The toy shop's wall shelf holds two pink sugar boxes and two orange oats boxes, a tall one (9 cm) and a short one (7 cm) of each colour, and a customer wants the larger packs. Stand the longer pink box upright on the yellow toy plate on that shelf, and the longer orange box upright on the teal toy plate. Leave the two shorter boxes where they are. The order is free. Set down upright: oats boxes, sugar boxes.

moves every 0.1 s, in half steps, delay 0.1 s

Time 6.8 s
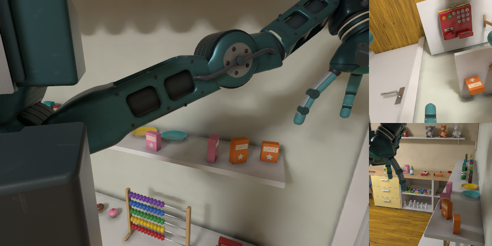C518 R576527343500600500462500593148t500416653i573542653m427542653e514499341

hold
R500502510498496498500t500506500i495497500m505497500
R502504524493492495500t500512500i490494500m510494500
R503508546489486492500t500511500i490494500m510494500
R500512567484480490500t500509500i491495500m509495500
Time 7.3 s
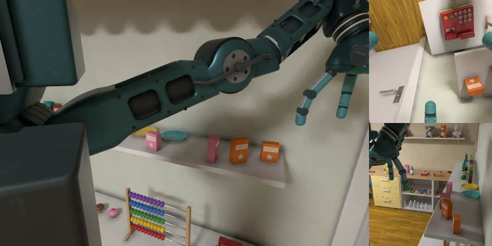C518 R577528348503600496457505590130t500426653i564537653m436537653e514503345

R492516582482476487500t500506500i491495500m509495500
R483518588480474485500t500505500i491495500m509495500
R471520589481474483500t500505500i491495500m509495500
R457522589483476482500t500507500i497498500m503498500
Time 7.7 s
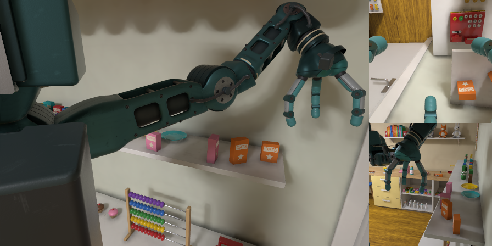C518 R574531366516597484443523579110t500434653i553531653m447531653e509518361

R440526588483478484500t500508500i497498500m503498500
R432526583485478484500t500508500i497498500m503498500
R425526578487480484500t500501500
R420526573490480485500t500501500
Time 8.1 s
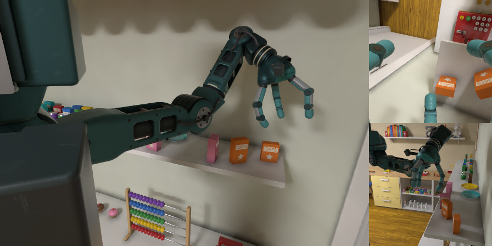C518 R561536384532592477435538565098t500442653i550529653m450529653e498537375

R415526569490480485500t500502500
R415526565490480485500t500499500
R412526562490480485500t500505499i492495499m508495499
R412524560490478487500t500501500i499500500m501499500
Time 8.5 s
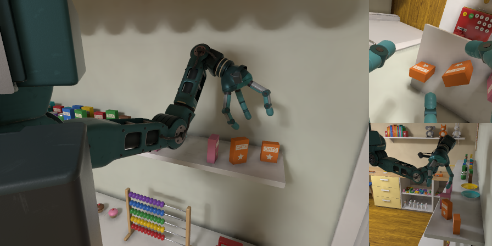C518 R543542398546586477431551552095t500443653i548527653m452528653e481552385

R412524560492478485500t500505500i495497500m505497500
R410524560492478485500t500499500i503502500m497502500
R415524553492480485500t500499500
R424522546492482487500
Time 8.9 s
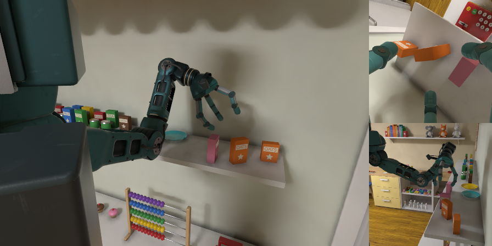C518 R524547411559579480430561537092t500445653i547527653m454527653e464563389

R441518537494484489500
R458514527495488493500
R476508514497494496500
hold
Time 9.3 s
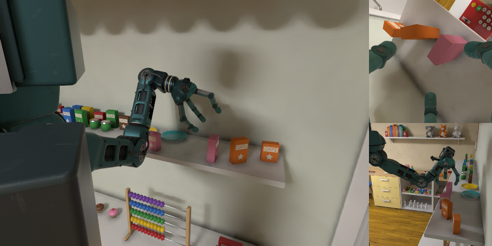C518 R514549417565574483431567528094t500444653i548528652m452528652e455568389

R500500502
hold
R500500500
R508508497
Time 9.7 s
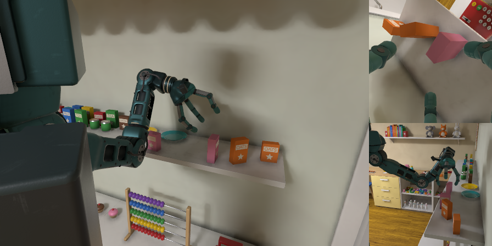C518 R514550417565574483431567528094t500444653i548528652m452528652e455568389

R519522491
R532536487
R538544486500498500500i499500500m501500500
R536544486t500505500i496497500m504497500
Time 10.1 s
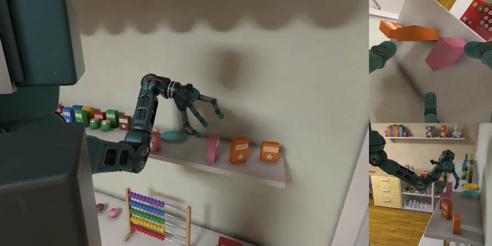C518 R520556415565574483431567528094t500444653i548528652m452528652e458573385

R530538487
R525528488i496498500
R517520491i497498500m503498500
R510512497t500506499i492496499m508496499
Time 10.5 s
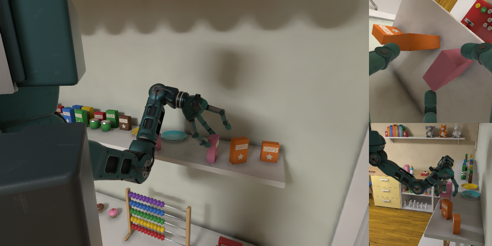C518 R526563412565574483431567528084t500449653i543525652m456525652e460577382

R504506499t500502500i498499500m502499500
Ri501501500m499501500
Rt500500501i500500501m500500501
Rt500507500i494497500m506497500
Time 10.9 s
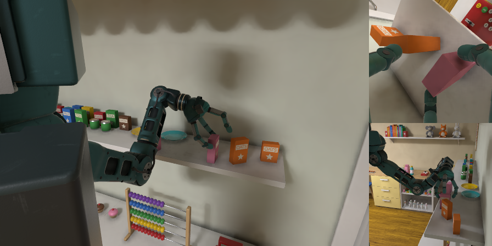C518 R526564412565574483431567528079t500451653i541524652m459524652e460578381

Rt500512500i490494500m510494500
Rt500512500i489494500m511494500
Rt500503499i497498499m503498499
Rt500503498i494496498m506496498
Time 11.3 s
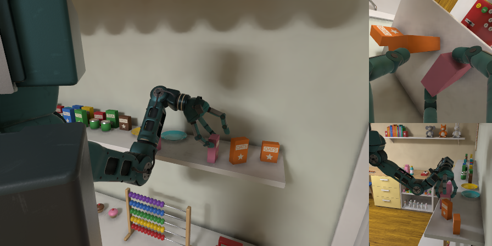C518 R526564412565574483431567528061t500463653i534520653m466520653e460578381

Rt500505498i489494497m510494497
Ri489494497m511494497
hold
hold
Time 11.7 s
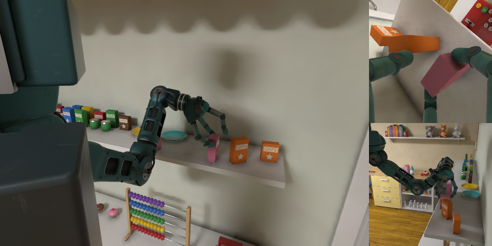C518 R526564412565574483431567528056t500468651i533519652m467519652e460578381

hold
hold
hold
hold
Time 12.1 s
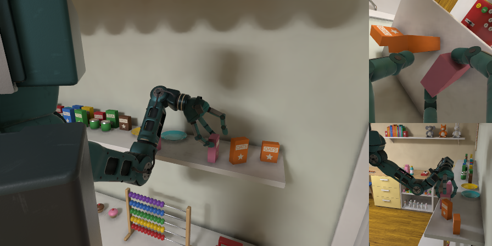C518 R526564412565574483431567528056t500468651i533519652m467519652e460578381

hold
hold
hold
hold
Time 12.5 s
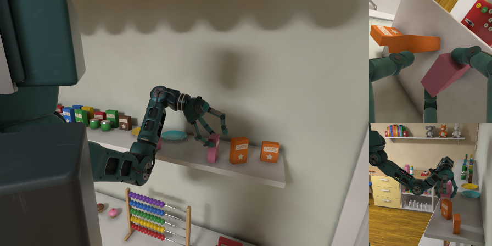C518 R526564412565574483431567528056t500468651i533519652m467519652e460578381

hold
hold
hold
hold
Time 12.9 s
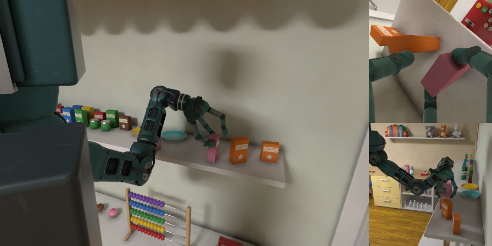C518 R526564412565574483431567528056t500468651i533519652m467519652e460578381

hold
hold
hold
hold
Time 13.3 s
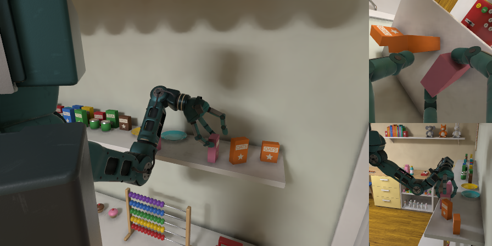C518 R526564412565574483431567528056t500468651i533519652m467519652e460578381

hold
hold
hold
hold
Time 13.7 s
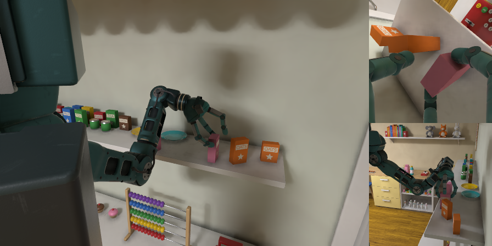C518 R526564412565574483431567528056t500468651i533519652m467519652e460578381

hold
hold
hold
hold
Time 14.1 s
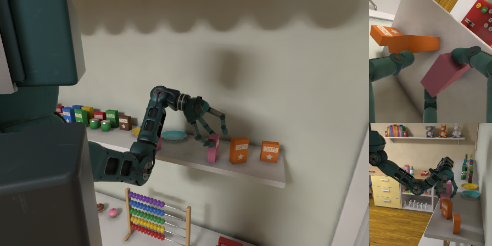C518 R526564412565574483431567528056t500468651i533519652m467519652e460578381

hold
hold
hold
hold
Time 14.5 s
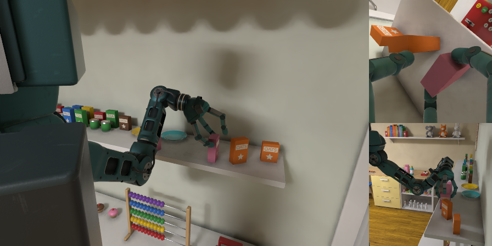C518 R526564412565574483431567528056t500468651i533519652m467519652e460578381

hold
hold
hold
hold
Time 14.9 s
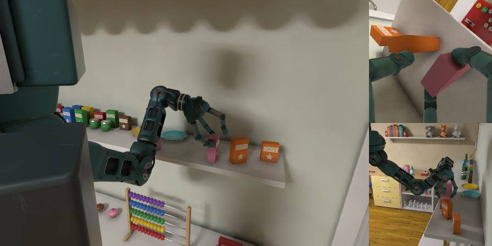C518 R526564412565574483431567528056t500468651i533519652m467519652e460578381

hold
hold
hold
hold
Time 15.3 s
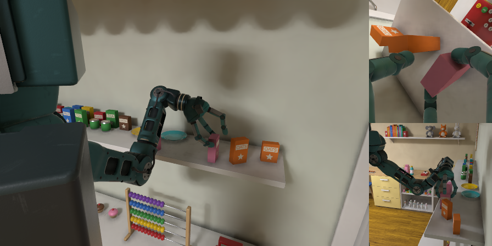C518 R526564412565574483431567528056t500468651i533519652m467519652e460578381

hold
hold
hold
hold
